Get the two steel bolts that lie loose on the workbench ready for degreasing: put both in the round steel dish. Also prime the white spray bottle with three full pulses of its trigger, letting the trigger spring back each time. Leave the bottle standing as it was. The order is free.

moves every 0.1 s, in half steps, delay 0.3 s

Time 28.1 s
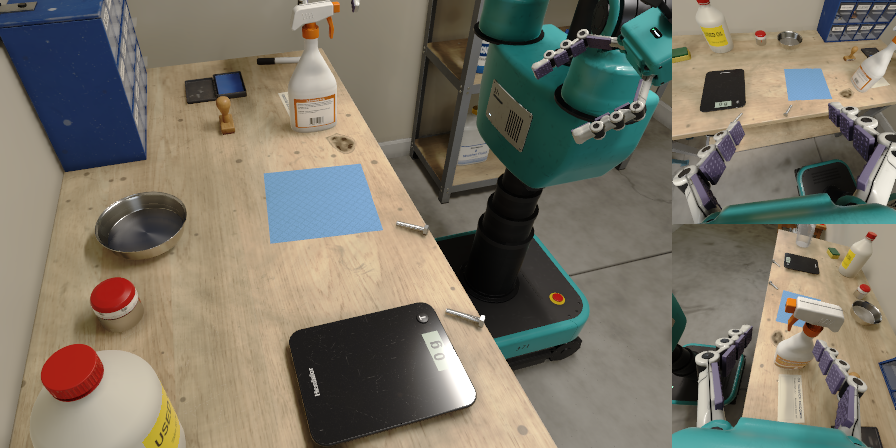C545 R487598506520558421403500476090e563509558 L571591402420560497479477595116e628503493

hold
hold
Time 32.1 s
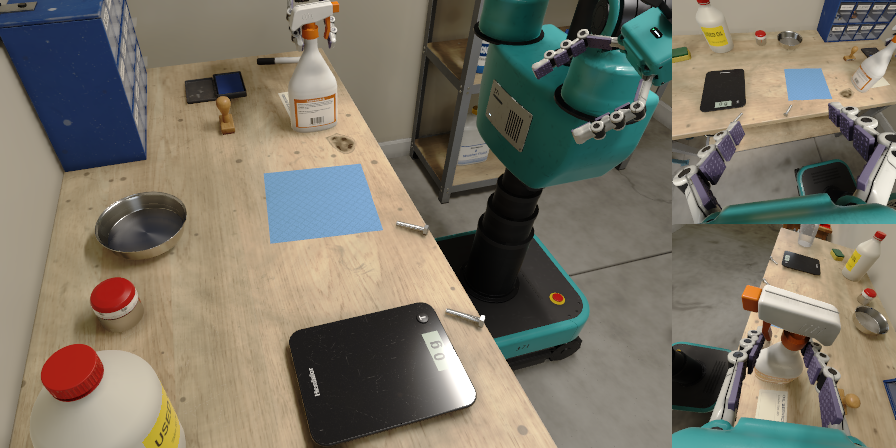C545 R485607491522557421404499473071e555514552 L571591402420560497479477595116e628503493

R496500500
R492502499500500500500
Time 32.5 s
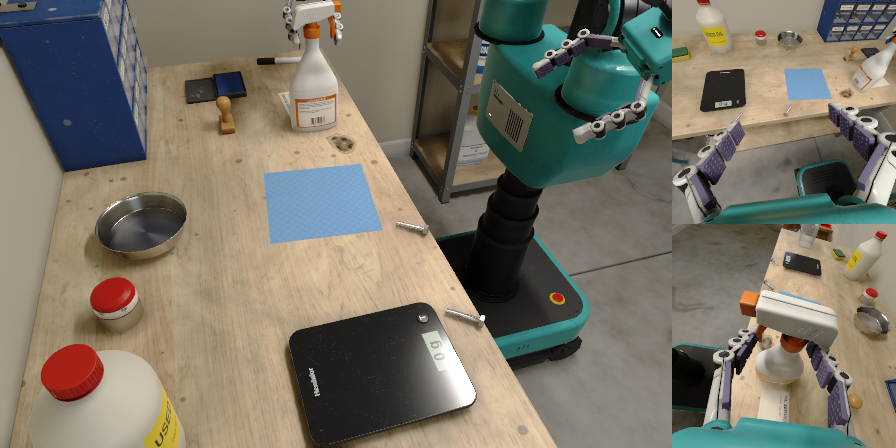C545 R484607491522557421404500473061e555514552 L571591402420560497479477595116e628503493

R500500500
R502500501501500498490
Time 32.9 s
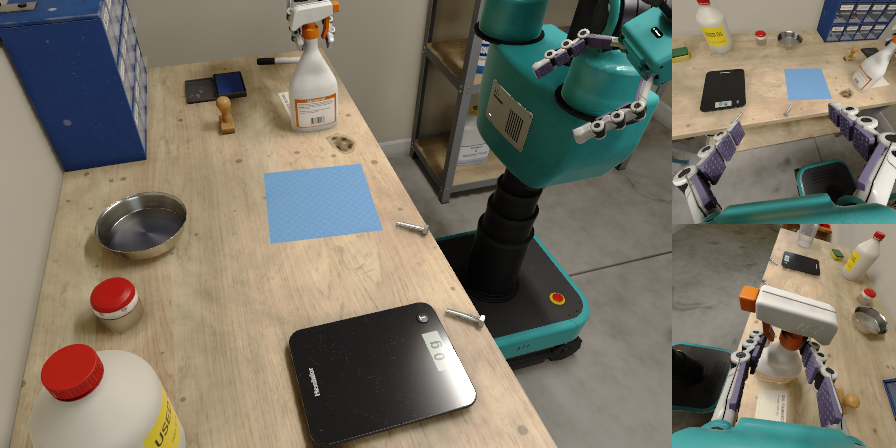C545 R483607491521557421404499473047e554515552 L571591402420560497479477595116e628503493

hold
R502498501502500496520
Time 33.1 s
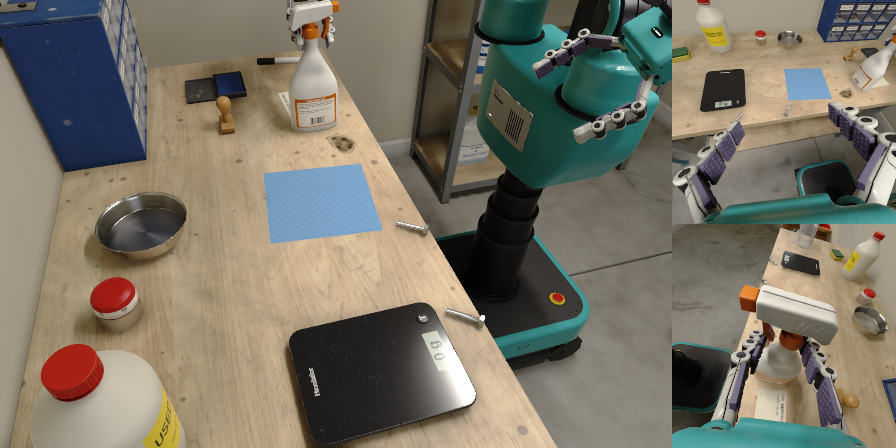C545 R483607491521557421404498473047e554515552 L571591402420560497479477595116e628503493

R508496501
R512494503501500498522
R512494503
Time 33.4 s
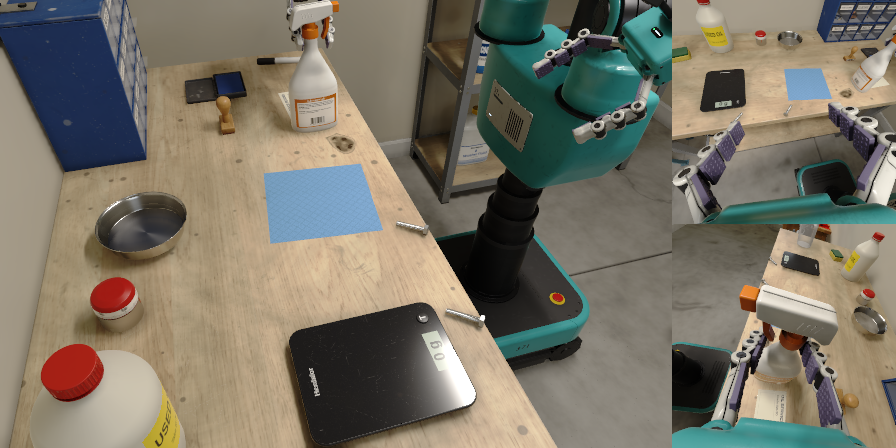C545 R483607491521557421404498473047e554515552 L571591402420560497479477595116e628503493

R507494503500500500469
R499498502
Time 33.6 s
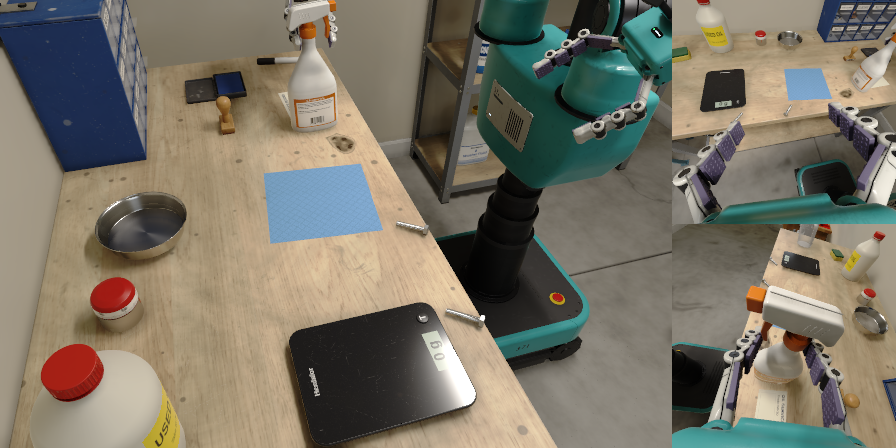C545 R484607491522557421404499473071e555514552 L571591402420560497479477595116e628503493

R492502499
hold
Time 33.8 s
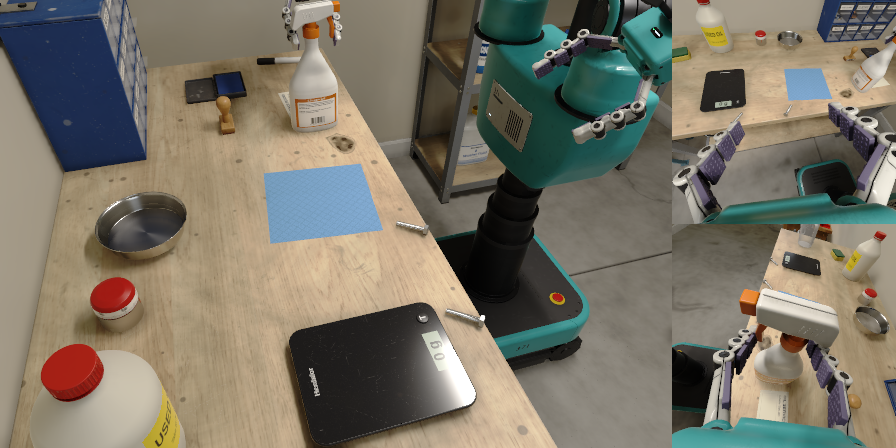C545 R485607491522557421404499473071e555514552 L571591402420560497479477595116e628503493

hold
R500498500
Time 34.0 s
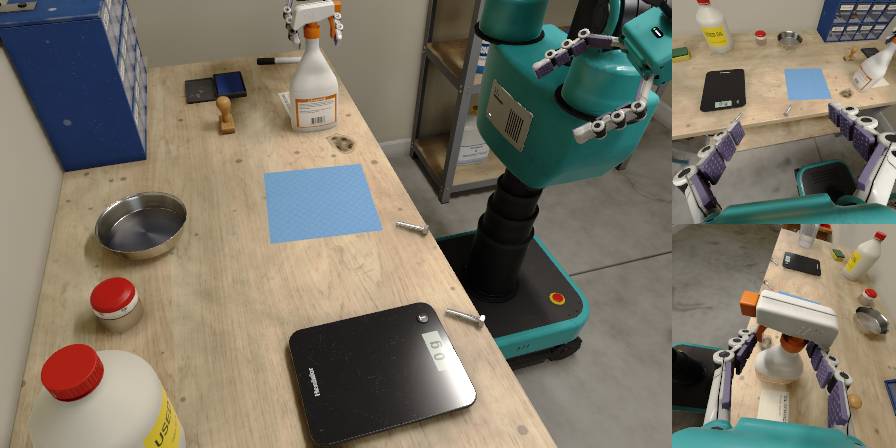C545 R484607491522557421404499473060e555514552 L571591402420560497479477595116e628503493

R502498501503500499490
R500498500503500499490
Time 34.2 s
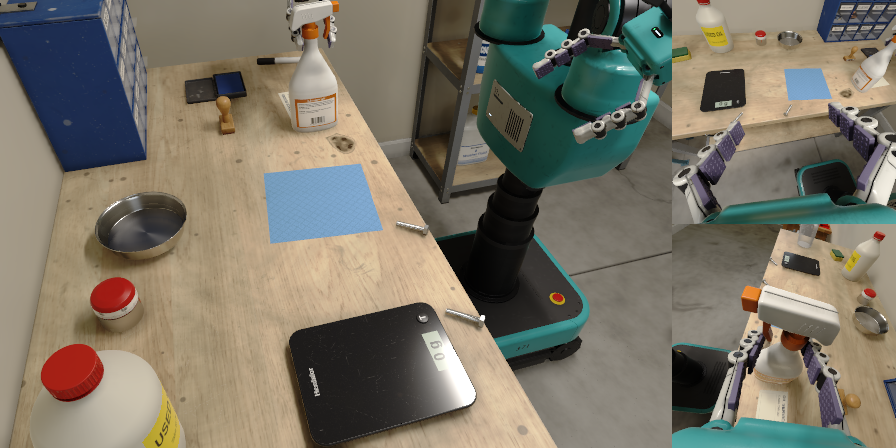C545 R483607491521557420404499473047e554515552 L571591402420560497479477595116e628503493

R502498501
hold
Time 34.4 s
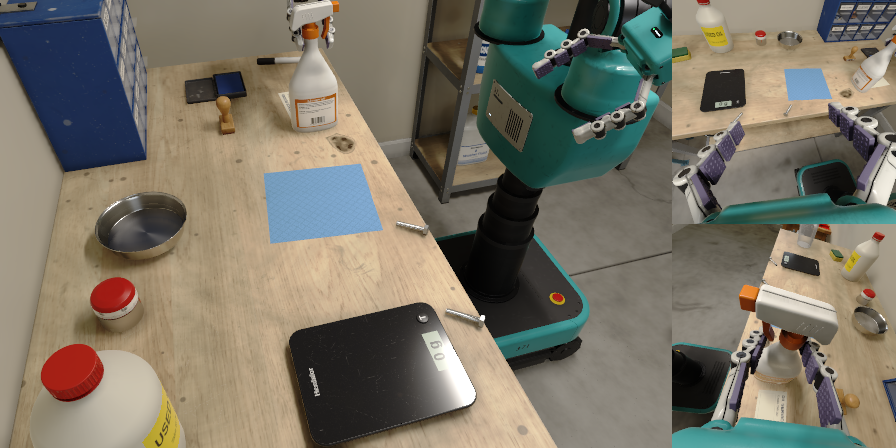C545 R483607491521557421404498473047e554515552 L571591402420560497479477595116e628503493

R504498502501500498520
R507496503
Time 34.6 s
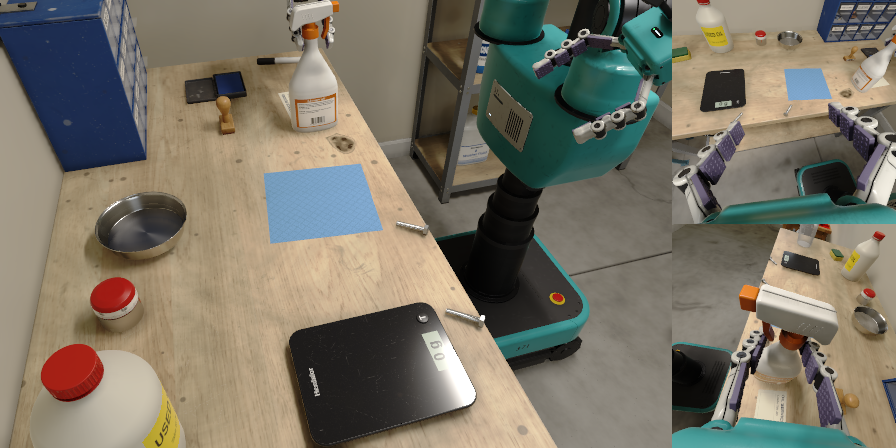C545 R483607491521557421404498473047e554514552 L571591402420560497479477595116e628503493

R512494503502500496540
R514492504502500496540
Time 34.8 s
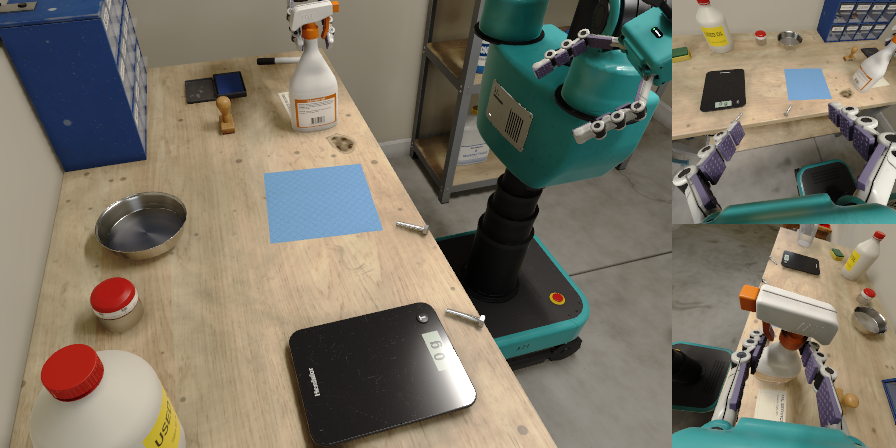C545 R483607491521557421404498473047e554514552 L571591402420560497479477595116e628503493

R507492503501500498537
hold
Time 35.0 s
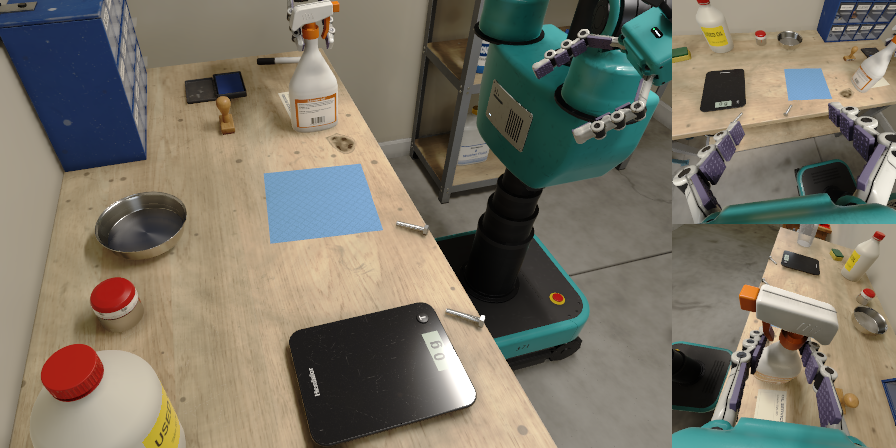C545 R484607491521557421404499473072e555514552 L571591402420560497479477595116e628503493

hold
R502498501
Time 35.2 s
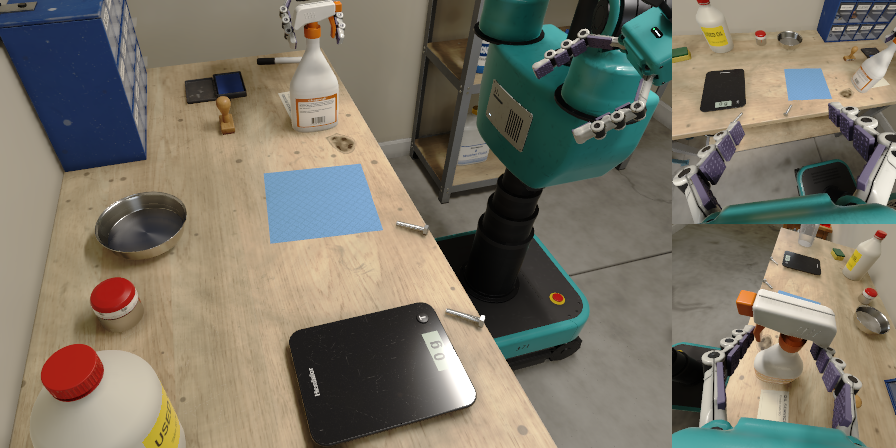C545 R485607491522557421404499473088e555514552 L571591402420560497479477595116e628503493

hold
hold
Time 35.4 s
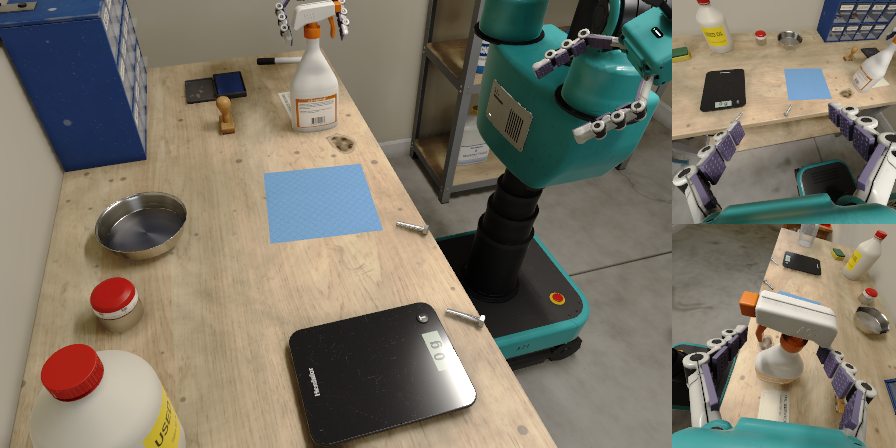C545 R485607492522557421404500473100e555514552 L571591402420560497479477595116e628503493

R501494509 L499506493498504499500
R497488518 L492518482497508497500
R492482536 L483536463493516491500
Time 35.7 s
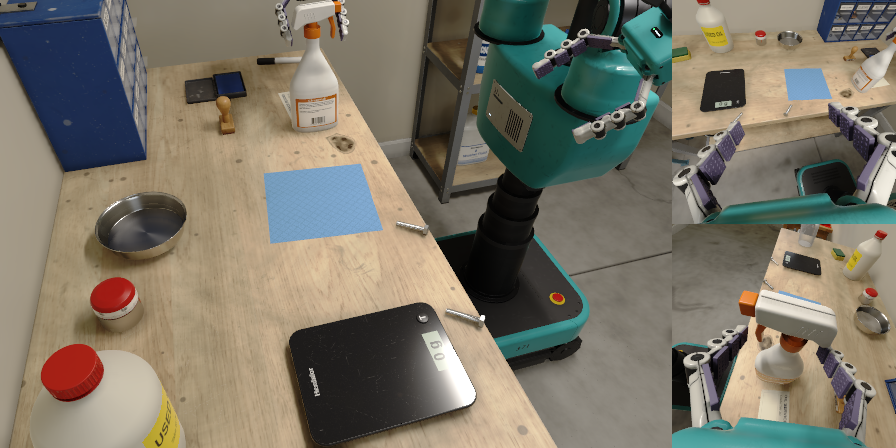C545 R485607491522557421404500473100e555514552 L571591402420560497479477595116e628503493

R487476551 L477554445490524487494
R490470565 L471568429489530485500
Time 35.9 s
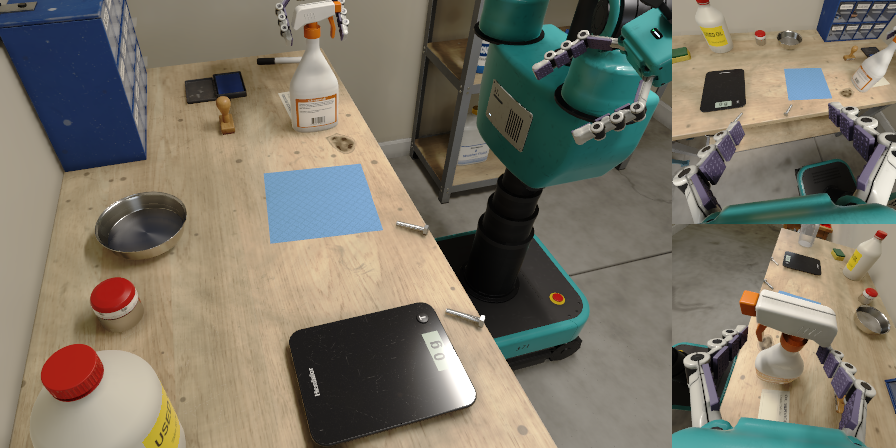C545 R484606493522557421404500473100e555514553 L570593400420560498481479596116e628502490

R498468573 L468576422487532484473
R518466577 L466580416486534481500
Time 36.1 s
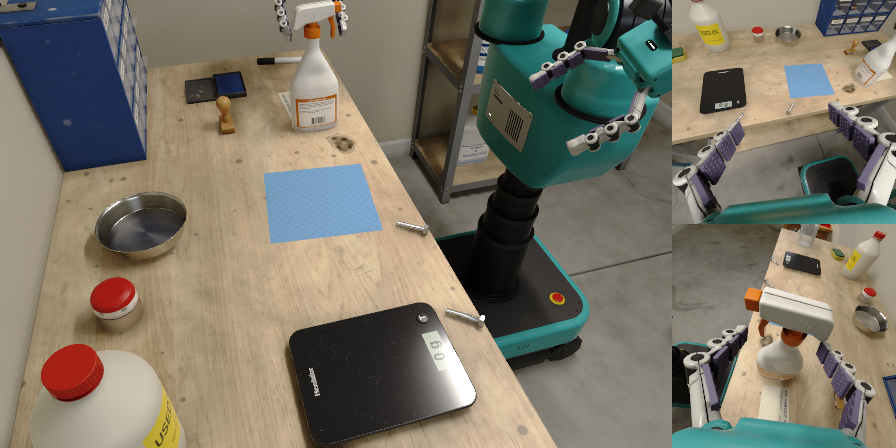C545 R483605497522557421404500473100e556513554 L568597396422563501486481597116e628501480

R542468580 L465582418484534480463
R562470580 L467582417484534480500
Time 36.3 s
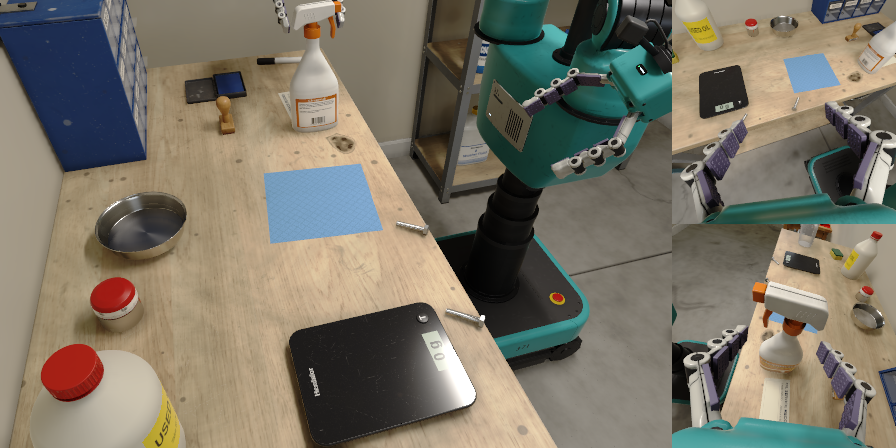C545 R483602502522558421404499473100e557512556 L565604390425566506495485599098e626501465

R572472576 L467582419486534481466
R564478559 L465580418486536481500
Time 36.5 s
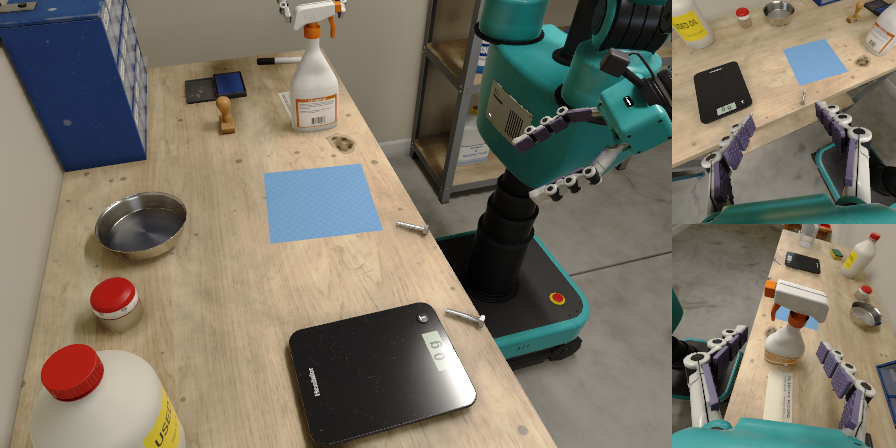C545 R485600509521558421404499473100e560511559 L562611382430570511504489599078e623503451

R548484542 L465580418486534481500
R527490524 L466576421486532481500
